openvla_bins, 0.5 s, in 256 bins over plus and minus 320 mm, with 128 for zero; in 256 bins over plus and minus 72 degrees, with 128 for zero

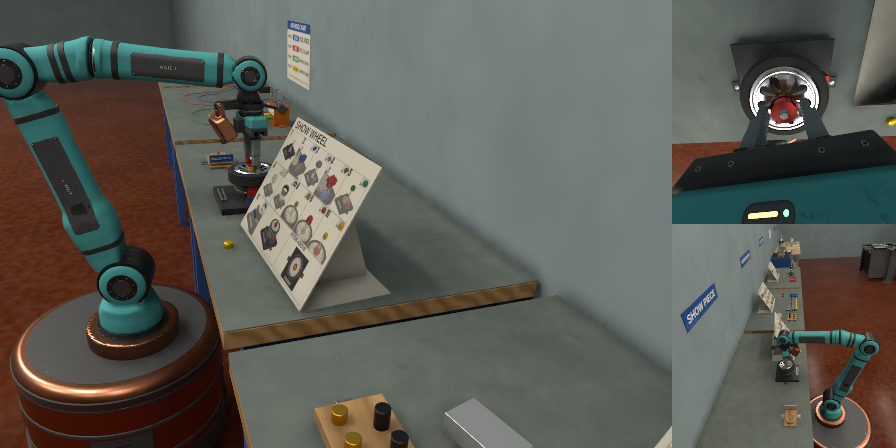R -227 -177 1419, -4 92 40, 50 36 -79, 43. Base. Camera 535, 4 -92 -40

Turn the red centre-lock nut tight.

128 127 128 131 76 105 100 128 128 128
